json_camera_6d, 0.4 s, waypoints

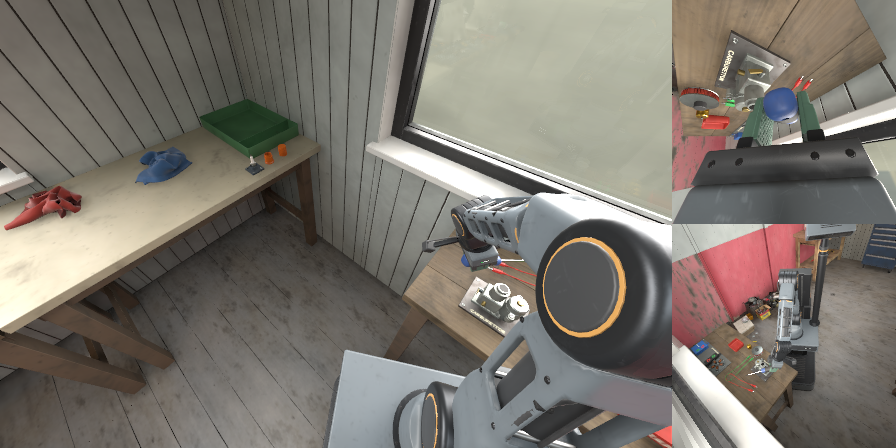R 347 87 625, 41 53 75, -9 -79 61, 32. Base. Head 12 49. Camera 1476, 0 -66 -75
{"arm": {"position": [0.347, 0.087, 0.625], "rotation": [-0.910, 0.310, 0.275, -0.086, -0.791, 0.605], "gripper": 0.032}, "base": [0.000, 0.000, 0.000], "head": [0.208, 0.855]}

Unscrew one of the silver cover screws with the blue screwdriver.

{"arm": {"position": [0.384, 0.098, 0.560], "rotation": [-0.922, -0.292, 0.253, 0.385, -0.740, 0.551], "gripper": 0.000}, "base": [0.000, 0.000, 0.000], "head": [0.208, 0.855]}
